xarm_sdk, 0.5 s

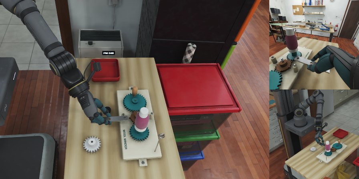R 533 -175 52, 66 -6 -75, -5 -100 4, 6, tips 13 26 105, 13 51 106, 5 38 53. Base. Camera 501 -580 673, 16 64 -76, 99 -13 10
arm.set_servo_cartesian([533.4, -175.4, 52.3, 176.7, -41.4, -0.6])
arm.set_gripper_position(67)
arm.move_thumb(12.7, 25.6, 104.7)
arm.move_index(12.9, 51.2, 105.7)
arm.move_middle(5.3, 37.9, 53.0)
base.move(0.0, 0.0, 0.0)

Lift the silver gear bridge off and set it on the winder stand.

arm.set_servo_cartesian([528.3, -182.2, 15.2, 176.6, -45.5, -1.2])
arm.set_gripper_position(0)
arm.move_thumb(14.7, 34.6, 102.7)
arm.move_index(13.9, 42.2, 103.7)
arm.move_middle(5.3, 38.1, 53.4)
base.move(0.0, 0.1, 0.0)
